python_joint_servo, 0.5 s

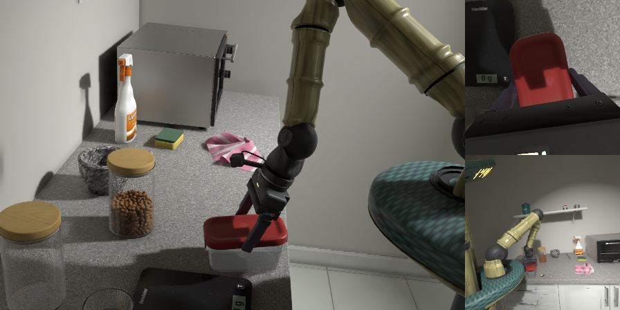R joints -5 54 32 138 27 -30 118, 378 236 79, 21 30 -93, 83 -55 1, 97. Torso joints 869. Camera -216 863 654, 65 -63 -43, -66 -75 9
arm.servo_j([-0.087, 0.944, 0.554, 2.409, 0.475, -0.516, 2.057])
arm.gripper.move(0.097)
torso.move(0.869)

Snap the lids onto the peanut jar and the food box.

arm.servo_j([0.094, 1.036, 0.634, 2.424, 0.300, -0.528, 2.079])
arm.gripper.move(0.087)
